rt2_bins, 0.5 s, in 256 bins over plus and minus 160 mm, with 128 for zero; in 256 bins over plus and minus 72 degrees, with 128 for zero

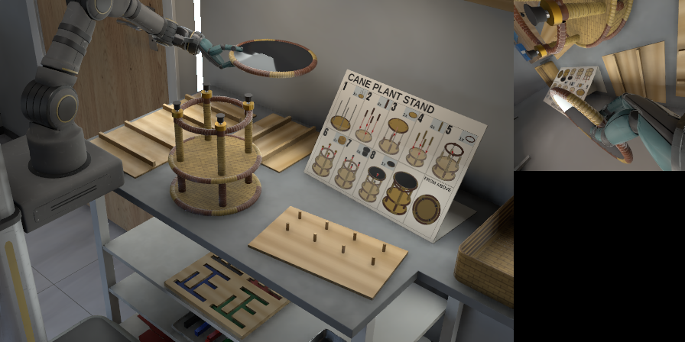R 578 -113 293, 44 -82 38, 17 -34 -93, 5, tips 12 36 102, 19 53 108, 2 54 107. Base. Camera -665 -1313 1005, 62 57 -53, 68 -74 1

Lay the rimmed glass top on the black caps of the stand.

0 113 124 151 128 127 133 255 128 128 128 128 128 128 128 128 128 128 128 128
